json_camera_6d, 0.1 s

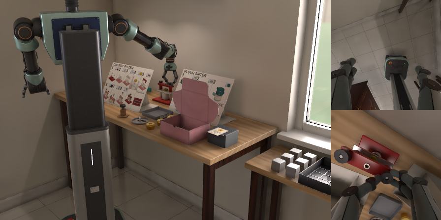R 35 -192 2551, 1 95 32, 96 8 -25, 17, tips 0 -18 144, 12 17 146, -12 16 146. L -815 -101 2293, 1 95 32, 93 -13 35, 126, tips 0 75 145, 12 -74 147, -12 -74 147. Base. Camera 796, -1 -95 -32
{"right": {"position": [0.035, -0.192, 2.551], "rotation": [0.264, -0.311, 0.913, 0.964, 0.076, -0.253], "gripper": 0.017, "thumb": [0.000, -0.018, 0.144], "index": [0.012, 0.017, 0.146], "middle": [-0.012, 0.016, 0.146]}, "left": {"position": [-0.815, -0.101, 2.293], "rotation": [-0.373, -0.294, 0.880, 0.928, -0.131, 0.350], "gripper": 0.126, "thumb": [0.000, 0.075, 0.145], "index": [0.012, -0.074, 0.147], "middle": [-0.012, -0.074, 0.147]}, "base": [0.000, 0.000, 0.000]}

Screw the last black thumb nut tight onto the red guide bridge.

{"right": {"position": [0.034, -0.193, 2.553], "rotation": [0.705, -0.232, 0.670, 0.709, 0.221, -0.669], "gripper": 0.003, "thumb": [0.000, -0.006, 0.139], "index": [0.012, 0.005, 0.142], "middle": [-0.012, 0.007, 0.143]}, "left": {"position": [-0.815, -0.101, 2.293], "rotation": [-0.373, -0.294, 0.880, 0.928, -0.131, 0.350], "gripper": 0.126, "thumb": [0.000, 0.075, 0.145], "index": [0.012, -0.074, 0.147], "middle": [-0.012, -0.074, 0.147]}, "base": [0.000, 0.000, 0.000]}
